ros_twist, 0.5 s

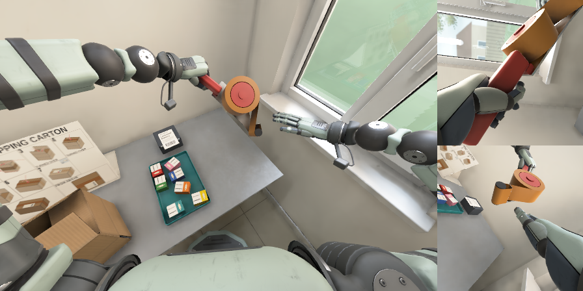R 431 -274 279, 28 31 -91, 64 65 42, 24, tips 47 87 62, 22 120 82, 3 129 86, -15 122 82. L 583 4 409, 61 -17 -78, -20 91 -36, 0, tips 44 -50 90, 17 -30 91, 4 -21 67, -7 -18 64. Base. Head -4 54. Camera 134 -16 668, 59 -4 -81, -7 -100 -1

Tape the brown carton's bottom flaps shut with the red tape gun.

right_twist: {linear: {x: -0.003, y: 0.005, z: 0.003}, angular: {x: 0.00, y: 0.00, z: 0.00}}
right_gripper: {position: 0.025}
right_thumb: {thumb_x: -0.003, thumb_y: 0.001, thumb_z: -0.001}
right_index: {index_x: 0.000, index_y: 0.000, index_z: 0.000}
right_middle: {middle_x: 0.000, middle_y: 0.000, middle_z: 0.000}
right_ring: {ring_x: 0.000, ring_y: 0.000, ring_z: 0.000}
left_twist: {linear: {x: -0.003, y: 0.006, z: 0.002}, angular: {x: 0.00, y: 0.00, z: 0.00}}
left_gripper: {position: 0.000}
left_thumb: {thumb_x: 0.000, thumb_y: 0.000, thumb_z: 0.000}
left_index: {index_x: 0.000, index_y: 0.000, index_z: 0.000}
left_middle: {middle_x: 0.000, middle_y: 0.000, middle_z: 0.000}
left_ring: {ring_x: 0.000, ring_y: 0.000, ring_z: 0.000}
cmd_vel: {linear: {x: -0.183, y: 0.173}, angular: {z: 0.441}}
head: {pan: 0.00, tilt: 0.00}
